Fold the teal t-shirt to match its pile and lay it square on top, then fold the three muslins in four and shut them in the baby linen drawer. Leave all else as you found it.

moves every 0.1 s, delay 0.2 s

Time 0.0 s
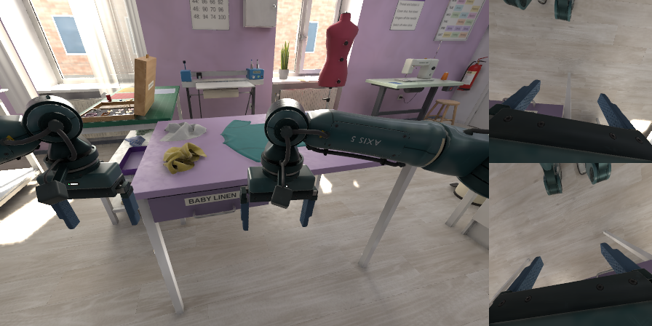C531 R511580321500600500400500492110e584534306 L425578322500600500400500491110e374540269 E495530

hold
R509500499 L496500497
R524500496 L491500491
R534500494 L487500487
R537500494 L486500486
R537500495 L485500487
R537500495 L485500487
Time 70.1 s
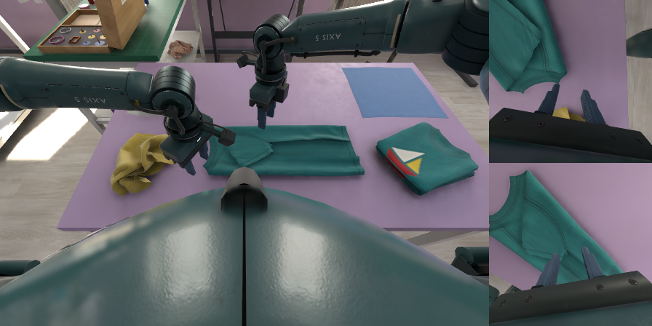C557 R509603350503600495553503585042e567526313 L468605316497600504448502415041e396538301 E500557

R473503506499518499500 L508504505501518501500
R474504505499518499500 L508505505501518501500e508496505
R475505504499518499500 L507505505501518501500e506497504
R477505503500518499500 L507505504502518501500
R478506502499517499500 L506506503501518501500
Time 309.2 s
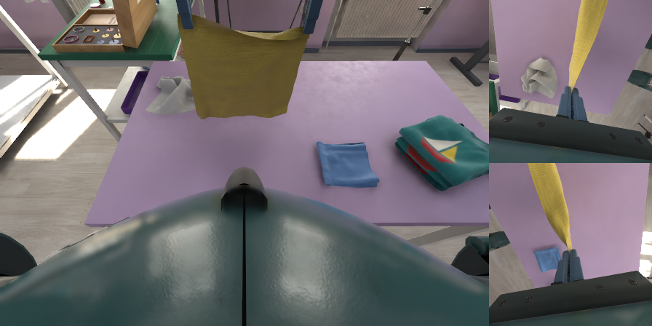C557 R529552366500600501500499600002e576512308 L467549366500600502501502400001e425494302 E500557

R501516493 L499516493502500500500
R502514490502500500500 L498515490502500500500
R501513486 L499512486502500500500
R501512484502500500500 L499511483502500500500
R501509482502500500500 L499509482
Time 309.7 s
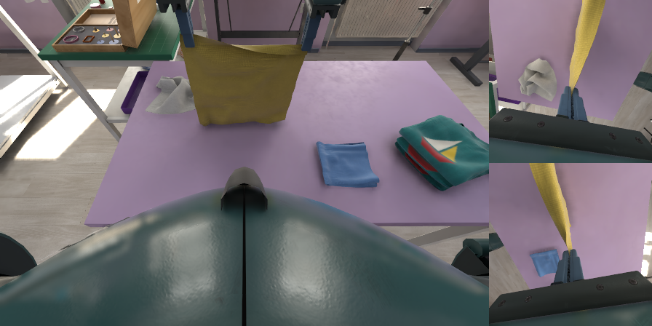C557 R530560363500600505500495600002e582515307 L467557363500600506500506400001e420494301 E500557

R500508480502500500500 L500508480502500500500e490491490
R500508479e514499492 L500507479
R500508478501500500500 L500507478502499500500e487497492
R500507478502500500500 L500508478e484502495
R500508478502499500500 L500509478502500500500e486501495
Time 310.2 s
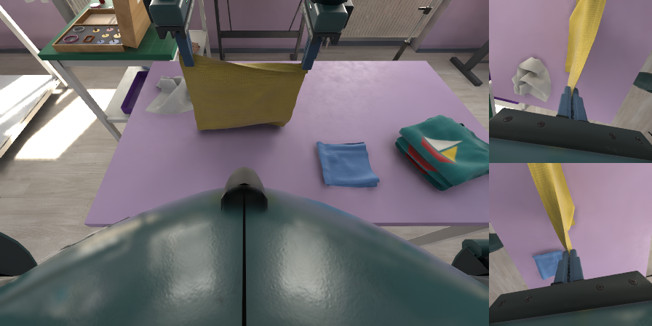C557 R530565354500600509500491600002e590517303 L466562353500600509500509400001e414491296 E500557

R500509478502500500500 L500510477
R500510477502500500500 L500509477502500500500
R500510478 L500509478502500500500
R500511478501500500500 L501510478502500500500
R500511478 L500511478
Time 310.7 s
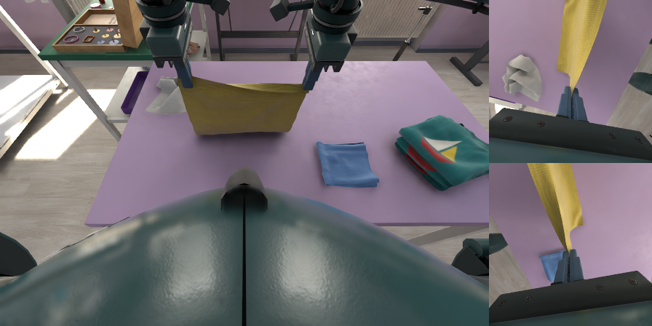C557 R530570342500599513500487599002e596517299 L466567341500599512501512401001e407491293 E500557

R500512478 L500512478
R500512478 L500512479
R500512479 L500512479
R500513480 L500513479
R500513481 L500513480e495507501
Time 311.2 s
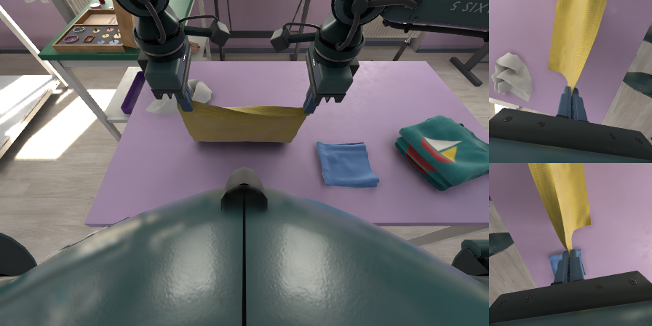C557 R530576330500599514500486599002e601520297 L467573330500599514501514401001e404490290 E500557

R500514481 L500513481e495508502
R500514481 L500514481
R500513482 L500513482
R500513483 L500514482
R500514484 L500514484
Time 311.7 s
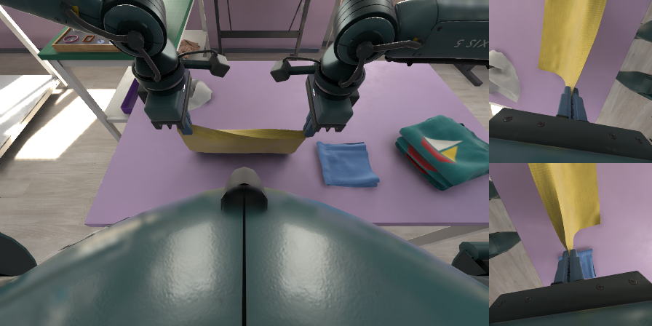C557 R530583320500599514500486599002e603522295 L467580320500599514501514401001e402491290 E500557

R500514485 L500514485
R500513485e501502500 L500513485e501507505
R500513486 L501512486e497512507
R500512487 L500512488e498512507
R500512488 L500512489
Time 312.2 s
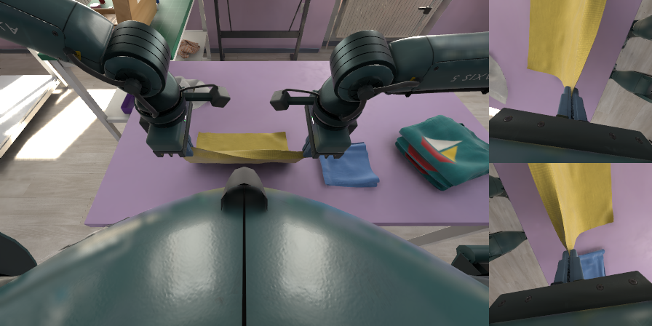C557 R530590312500599514500486599002e604525295 L466587311500599514501514401001e403493292 E500557

R500511489 L500511489
R500510490 L500510489
R500509491 L500509491
R500508493 L500508492
R500505496
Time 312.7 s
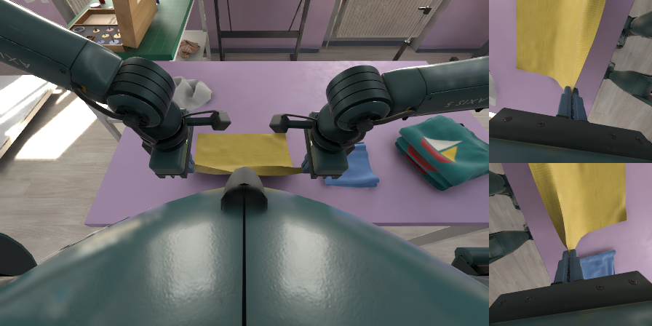C557 R530596305500599514500486599002e604528295 L467593305500599514500514401001e403497295 E500557

R500502498
L500500500
hold
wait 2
R499500504499500500500 L499500504498500501500
R498500508498500500500 L499501509495500501500
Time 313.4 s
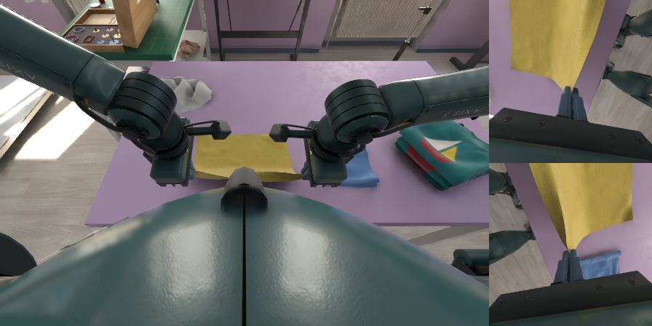C557 R530598303500599513500487599002e604529295 L467595303501599514501514401001e404498296 E500557

R498500511497499500500 L499501513493500500500
R499501512497499500500 L498501513493499500500
R499501513497500500500 L498500514494499500500
R499501514496500500500 L499500515494500500500
R498501515496500500500 L499501517494500500500
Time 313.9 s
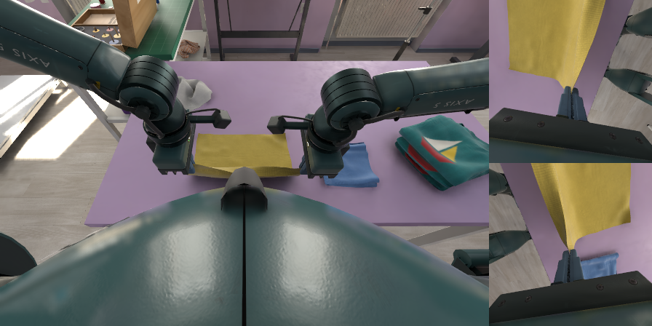C557 R530598307500600510499490600002e604529296 L466595307500600505501505400001e403500297 E500557

R498501516497500500500 L498502518494500500500
R498502516497500500500 L498503518494500500500
R499503517497500500500 L498503519494500500500
R499503517497500500500 L499504520493500500500
R499504518497500500500 L499504520494500500500e506509507
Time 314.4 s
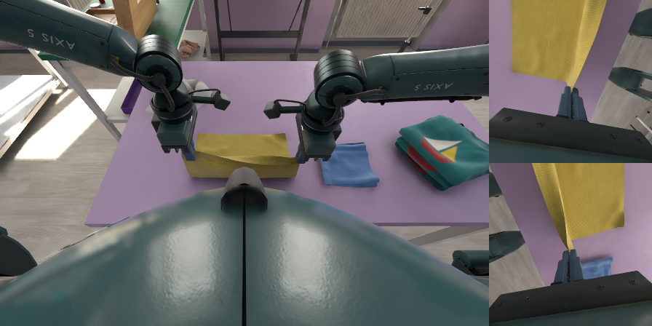C557 R529599315500600503499497600002e601530298 L465596316500600494501494400001e402505299 E500557

R499505518496500500500 L498506520494500500500e508509508
R499506518496500500500 L498506520494500500500
R498506518497500500500 L498507520493500500500
R498507518497500500500 L498508520494500500500
R499507518497500500500 L498509520494500500500
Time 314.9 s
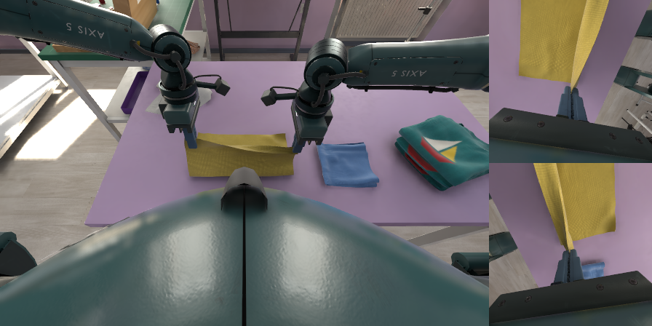C557 R528601324500600496500504600002e597532301 L465599327500598483501483402001e406511303 E500557

R499508518497500500500 L498510519494500500500
R499509517497500500500 L498511519494500500500
R499510516497500500500 L498512519494500500500
R499510516497500500500 L499512517494500500500
R499509515496500500500 L499512515494500500500
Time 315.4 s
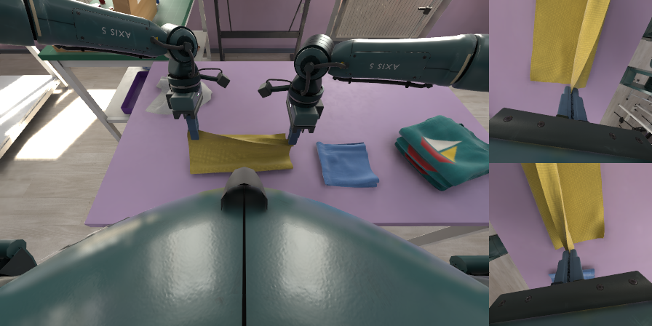C557 R527605334500600490500510600002e592535304 L464603337500596471501471404001e411519308 E500557

R500510513496500500500 L499513513494500500500
R500511511497500500500 L499514512493500500500
R500512510497500500500 L500514510493500500500
R500512508497499500500 L500514509494500501500
R501512506497500500500 L499514507494500501500
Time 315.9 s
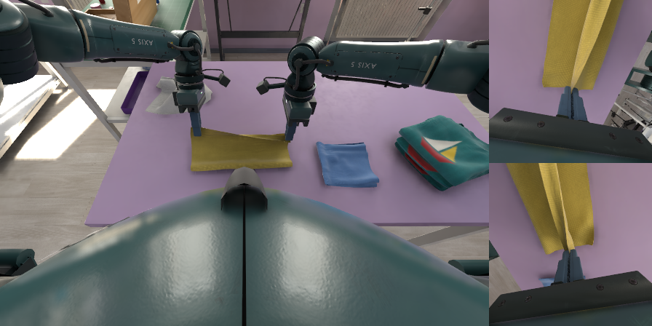C557 R527611341500599484500516599002e586539307 L463610345500592460501460408001e420529312 E500557

R501511505497500500500 L499513506494500500500
R500510505496500500500 L499511505494500500500
R500508504496500500500 L500510504494500500500
R500505502 L500506502
hold
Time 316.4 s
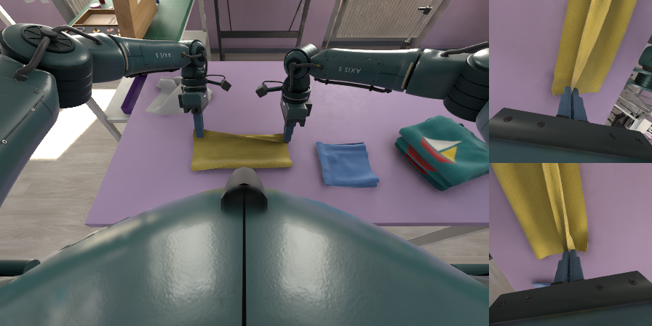C557 R527617344500598478499522598002e581543309 L463617348500587450501450413001e431541313 E500557

hold
hold
R501500499505500499534 L500498499499500500530
R501500498510500499500 L500496498
R500499496513500499500e515489495 L500495498501501500500
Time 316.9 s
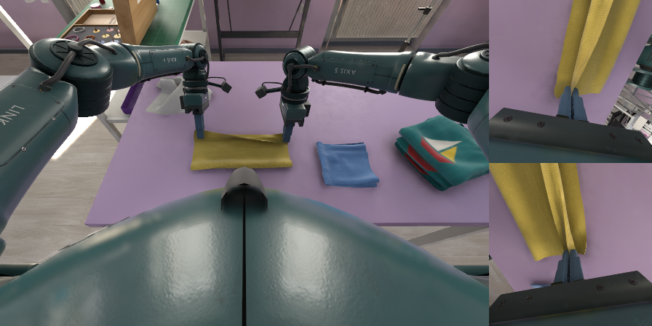C557 R527618345500597476499524597002e580544309 L463618349500585448501448415001e435544313 E500557

R500499496514500500500 L500495498504501500500
R499500498514500500500 L500497501507500500500
R500500500513500500500 L500498505509499500500
R500499505510500500500 L500499509510500500500
R500499509507500500500 L500499511511500500500
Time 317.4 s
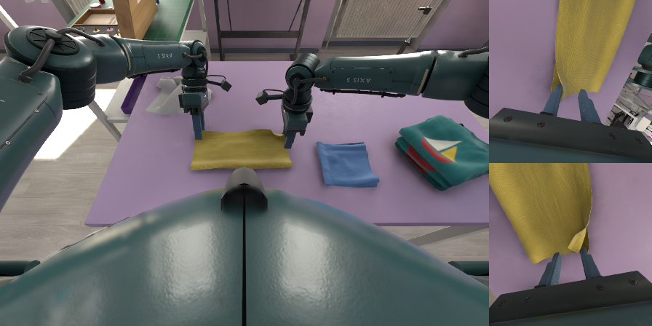C557 R527618343501600498500502600036e587540306 L463616348500587451500451413031e430539313 E500557

R499499512506500500500 L501500513512500500500
R500499513506500500500e499499501 L500500514512500500500e493487499
R500499514506500500500 L500500514512500500500
R500499514506500500500 L500499515512500500500
R500498514506500500500 L500498515512500500500
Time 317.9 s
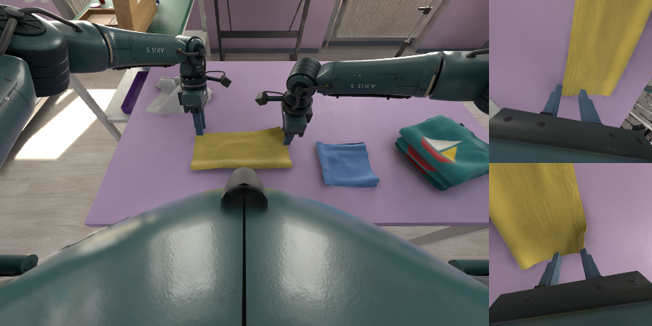C557 R527617347501599511500489599036e588539306 L463616353500595468500468405031e425533313 E500557

R500499513506500500500 L499498514512500500500
R500499513506500500500 L500496513512500500500
R500499513506500500500 L500494512511500500500
R500499513506500500500 L500491510510500500500
R500499513506500500500 L500489507509500500500
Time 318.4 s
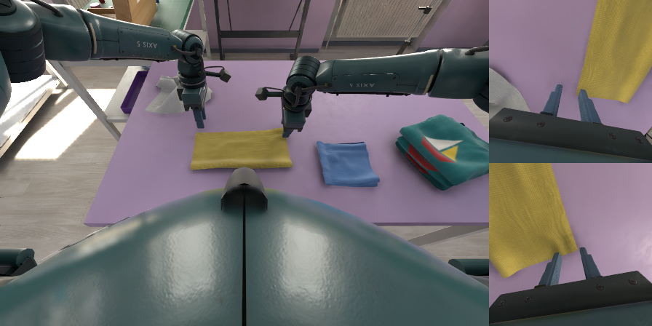C557 R527616355501597523500477597036e588538306 L463614361500600491500491400031e421527312 E500557

R500499513506500500500 L500486504508500500500e488491496
R501498512505500500514 L500485501507500500518e487491495
R500492509501502501500 L500486499505502500500
R500485504497504501500 L501487497502505501500
R500478502495507502500 L502488494500507501500
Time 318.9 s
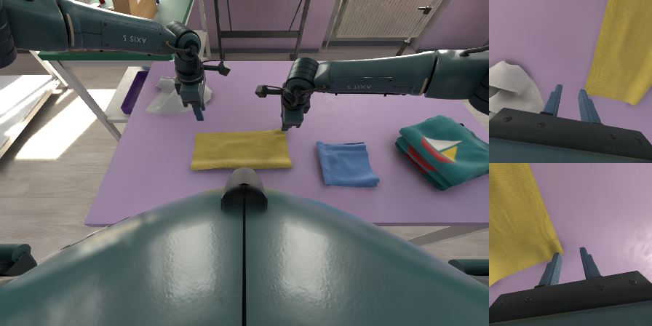C557 R527616362501594533500467594038e587538307 L463608364500600507500507400035e417522310 E500557

R500476499494508502500 L502487491500508501500
R499476496493508502500 L502488489501508500500
R499476494493508502500 L503489488501508500500
R499480493493507502500 L503492488500508501500
R500484493495506502500 L503494490500506501500
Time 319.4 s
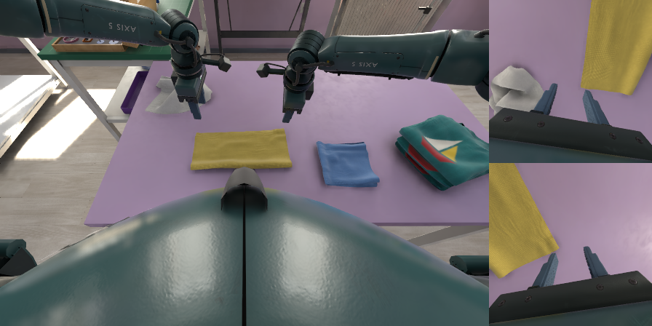C557 R527605362501597525512476596050e586534307 L464601361500600510488510401049e413517308 E500557

R500492495497504501500 L502497494
L501499497500501500500
R499500500
L500500500
R500500500500500500512 L500500500500501500512
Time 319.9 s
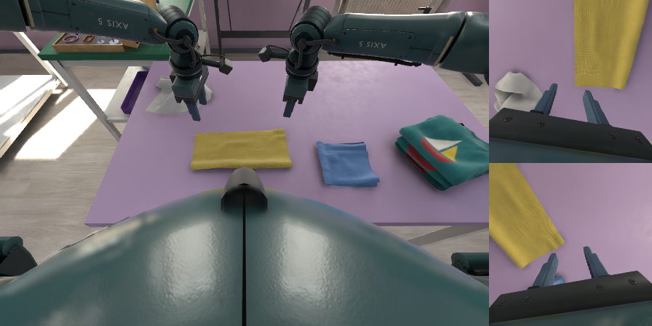C557 R527599360501599517521483596050e586531307 L465599357499599510480510403049e412514307 E500557

R500500500499503500500 L500500496500504500500
R499500500499507500500 L500500492500507501500
R497500499498512500500 L500500488500511502500
R497500499497515500500 L501500487501515502500
R497500499496516501500 L502500485501516502500
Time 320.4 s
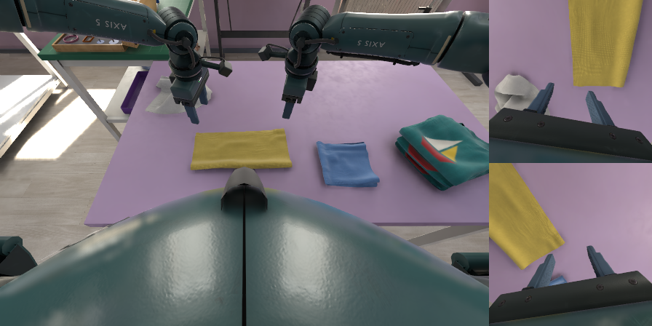C557 R526599360501599516524484596062e585531307 L465599356500599510476510403061e411514306 E500557

R497500498496517501500 L502500484500517502500
R497501498497517500500 L503501482500517502500
R496501497497517500500 L504501481500517502500
R494501497497517500500 L505501480501516502500
R493501497497517500500e490498504 L506501480501517502500e500493498
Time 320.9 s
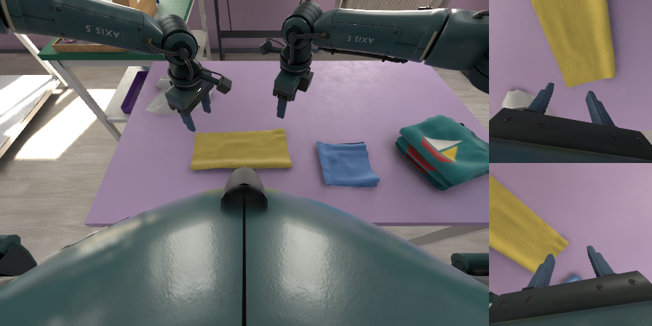C557 R525599359504599510549489587062e581532309 L466599348499599511451509413061e408513305 E500557

R492502497497517500500 L507502480500517502500
R491502496497517501500 L509503481500517502500
R490503495496517501500 L510503481500516502500
R489503495496516500500 L511503483500516502500
R487504496497516500500 L513504484500516502500
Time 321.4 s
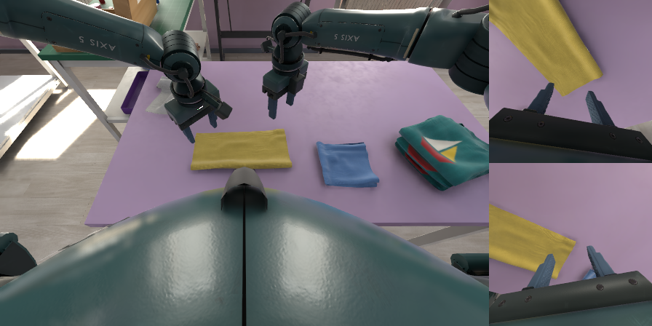C557 R521600357506600502575494565062e576532311 L470600337499599513424508435061e408510304 E500557

R485505496497517500500 L514505485501517502500
R485505496497517500500 L514505487501517502500
R484506496497517500500 L515506490500517502500
R483507496497516501500 L516507492500517502500
R483508496496517501500 L516508493501516502500
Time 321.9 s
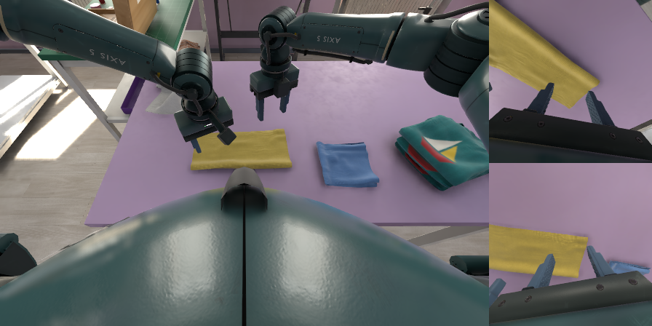C557 R514602355505600494592498540062e570534313 L476602329499599515408505460061e412510306 E500557

R483508497496517501500 L515508495501516502500e517501505
R483509497497516500500 L515509497500516502500
R483510497498513500500 L514509500500513502500
R483510497498510500500 L514509500500510501500
R486510497 L512509501
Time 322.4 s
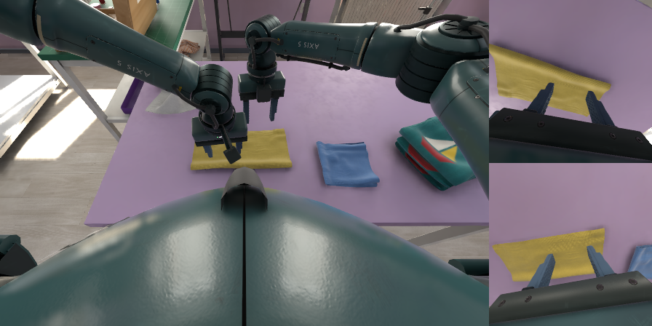C557 R506605353502599487599500514062e562538314 L484606326500599515401502487061e421512309 E500557

R487510497 L511510502500502500500
R488510498 L510510503
R489510498 L509510502
R491510498 L507509503
R492509498 L506509503
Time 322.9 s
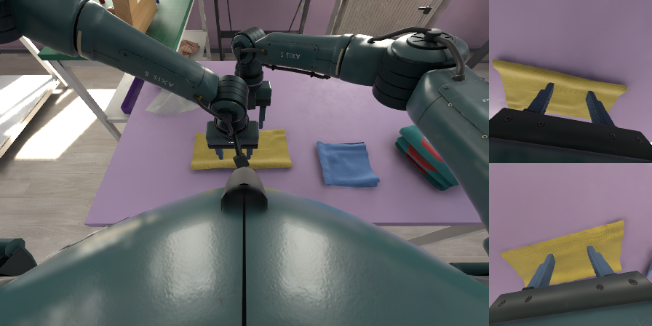C557 R498611351501599484600500502062e555541314 L491611326500599515400500499061e427516311 E500557

R493508498 L505508503
R495507498 L504507502
R498505499 L503505501
L501502500
hold
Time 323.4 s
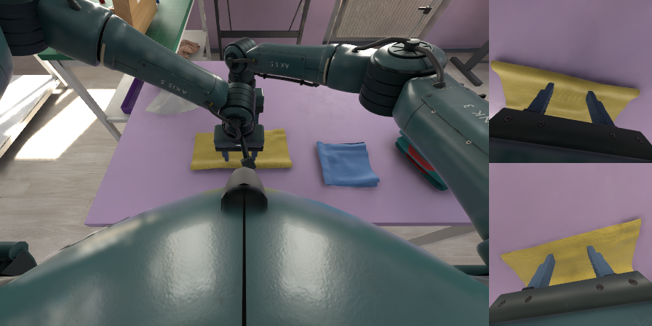C557 R494616350501599484600500502062e551544314 L494616328500599515400500499061e431520312 E500557

hold
R499503500500501500500 L500502500501499500500
R499506500 L499505500
R499507499 L499507500
R500506500 L499507500
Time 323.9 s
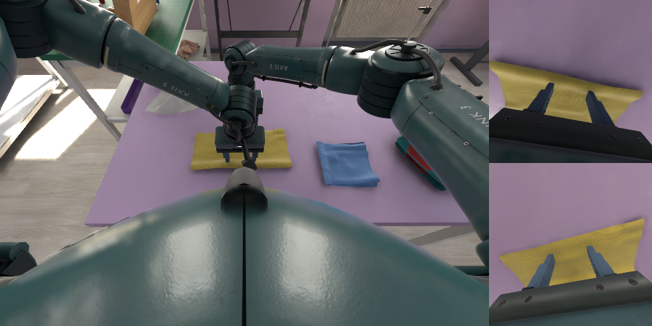C557 R493617350500599484600500502062e551545314 L494617328500599516400500498061e431520313 E500557

R500504500
R500502500
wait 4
L501500500
hold
hold
